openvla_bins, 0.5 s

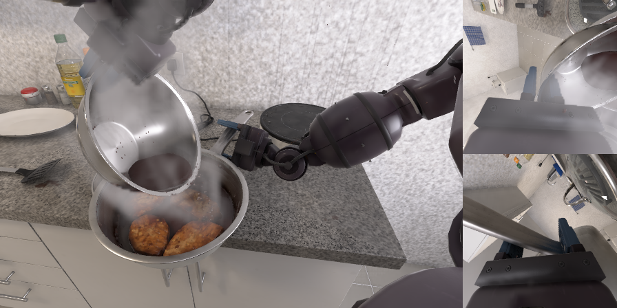R -27 -37 575, -89 -31 32, -31 95 7, 62. L -179 -110 336, -72 45 53, 65 70 30, 15. Camera 1343, 0 -82 -58

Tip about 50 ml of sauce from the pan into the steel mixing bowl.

128 128 128 128 128 128 142 128 128 128 128 128 128 0
